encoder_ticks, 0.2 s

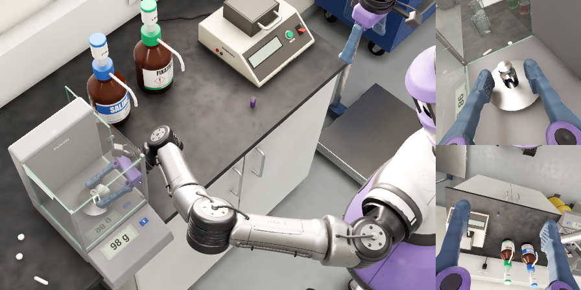R joints 162 0 -111 61 -18 111 -119, 308 10 510, 0 0 -100, 0 100 0, 100. L joints 103 44 -125 77 -139 93 118, 616 548 122, 23 90 -37, 97 -24 3, 44. Torso joints 218. Camera -91 896 1541, 36 -40 -85, -71 -70 3
3888,2048,780,2743,1841,3310,692,100,3219,2548,621,2926,464,3101,3386,44,218

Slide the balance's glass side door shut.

3888,2049,780,2742,1841,3311,692,100,3225,2540,613,2930,473,3109,3391,44,218
